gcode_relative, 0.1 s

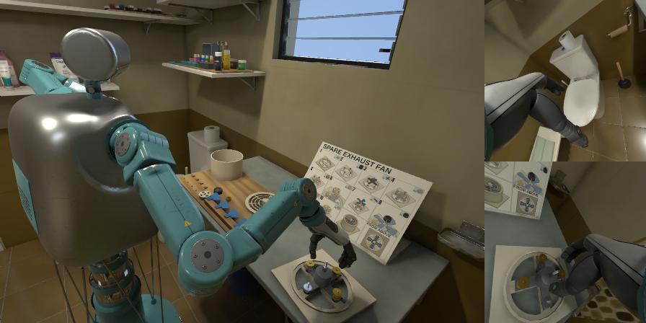R 348 -627 114, 0 0 -100, 41 -91 0, 58, tips 15 10 124, 24 83 126, 7 84 125. L 366 446 157, 0 0 -100, -91 -42 0, 96, tips 15 12 123, 21 -106 124, 4 -106 125. Base. Camera -194 -767 627, 69 59 -42, 66 -75 4

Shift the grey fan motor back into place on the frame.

T1 G91 G1 X-0.1 Y0.0 Z-5.0 A0.0 B0.0 C0.0 S57.6
